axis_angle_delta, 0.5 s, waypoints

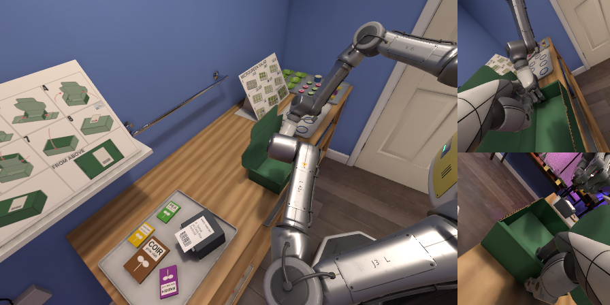R 619 -120 35, 16 1 -99, -7 100 0, 3, tips 17 43 133, 27 63 136, 6 62 135, -11 60 130. L 543 84 164, 10 -10 -99, -32 94 -13, 0, tips 27 -88 108, 25 -98 116, 6 -90 120, -14 -85 114. Base. Camera 346 639 762, 46 -55 -69, -80 -60 -5

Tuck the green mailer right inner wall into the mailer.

right position: 0.4 0.2 -0.1; rotation: -0.88 -0.38 -0.29 0.2; gripper: 0.0; thumb: 0.2 3.6 -2.1; index: -0.5 -2.1 -1.0; middle: 0.0 -1.1 -0.5; ring: 0.0 -0.4 -0.2
left position: 0.8 6.6 2.7; rotation: -0.31 0.19 0.93 11.6; thumb: 0.0 -0.2 -0.2; index: 0.0 0.4 0.0; middle: 0.0 0.0 0.0; ring: 0.0 0.0 0.0
base: 0.0 0.0 0.0
